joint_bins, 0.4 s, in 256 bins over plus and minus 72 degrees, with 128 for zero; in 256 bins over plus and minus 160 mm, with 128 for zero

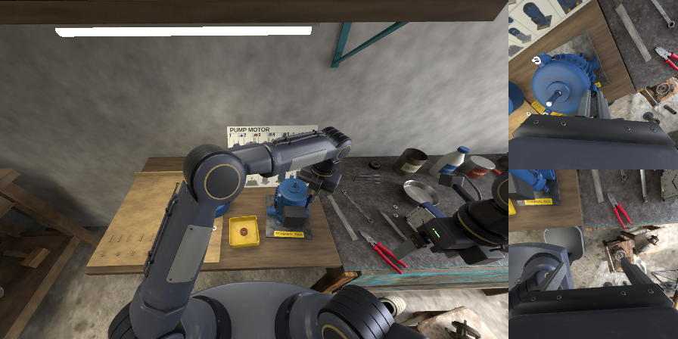R joints -28 -40 -24 115 -36 104 2, 173 -381 1172, 0 0 -100, 0 -100 0, 104. L joints -46 60 15 59 -24 81 29, 403 -214 1071, 0 0 -100, -57 -82 0, 10. Torso joints 562. Base. Camera 51 -5 1576, 69 -2 -73, -3 -100 0

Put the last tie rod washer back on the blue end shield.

128 128 128 128 128 128 128 241 128 128 128 128 128 128 128 58 128 128 128 128
